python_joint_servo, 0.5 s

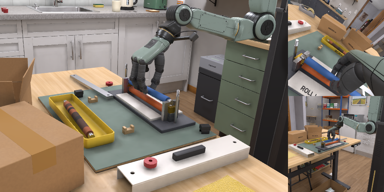R joints -12 -7 109 8 -66 -11, 510 137 82, -1 3 -100, 93 37 0, 15, tips 20 39 148, 31 74 150, 8 74 149, -13 51 68. Torso joints 769. Base. Camera 714 1079 421, -19 -91 -36, -98 18 5
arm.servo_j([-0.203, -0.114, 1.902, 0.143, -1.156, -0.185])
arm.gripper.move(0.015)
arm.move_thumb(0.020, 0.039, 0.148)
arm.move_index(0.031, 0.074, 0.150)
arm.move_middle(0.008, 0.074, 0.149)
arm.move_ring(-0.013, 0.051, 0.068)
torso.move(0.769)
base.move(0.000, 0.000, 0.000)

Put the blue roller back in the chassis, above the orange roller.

arm.servo_j([-0.230, -0.121, 1.883, 0.096, -1.122, -0.168])
arm.gripper.move(0.000)
arm.move_thumb(0.023, 0.068, 0.138)
arm.move_index(0.029, 0.059, 0.145)
arm.move_middle(0.007, 0.060, 0.143)
arm.move_ring(-0.013, 0.050, 0.068)
